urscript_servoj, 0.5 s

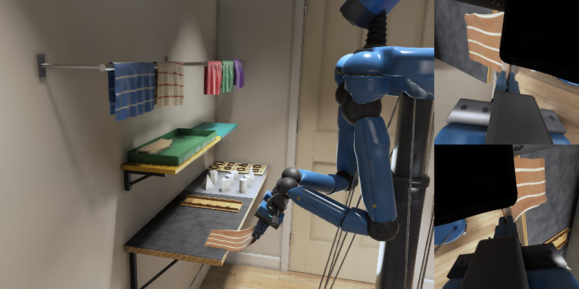R joints -46 -10 117 -16 -84 -46, 387 8 832, 47 8 -88, 88 -1 47, 6. L joints -22 -21 126 -5 -78 -71, 389 114 831, 46 -9 -88, -88 2 -47, 6. Torso joints 667. Base. Camera 213 1439 1468, 24 -95 -22, -97 -25 2
servoj([-0.7952, -0.1715, 2.0498, -0.2872, -1.4677, -0.8112]) # right
rq_move(240) # right
servoj([-0.3780, -0.3643, 2.2066, -0.0891, -1.3572, -1.2359]) # left
rq_move(238) # left
set_torso([0.667])
set_base([0.000, 0.000, 0.0000])

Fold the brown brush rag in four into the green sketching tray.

servoj([-0.6889, -0.0493, 2.0648, -0.1846, -1.6485, -0.9289]) # right
rq_move(255) # right
servoj([-0.3146, -0.2056, 2.2173, -0.0326, -1.6135, -1.3001]) # left
rq_move(236) # left
